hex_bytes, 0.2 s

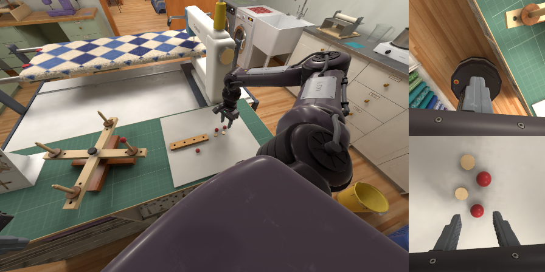R 126 601 525, 0 100 0, -61 0 79, 46. L -420 393 -18, 0 100 0, 27 0 96, 0. Base. Head -44 54. Camera 656, 0 81 58, 100 0 0

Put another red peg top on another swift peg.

80F8048E580080080093D800800800800800800FFF800800800800800
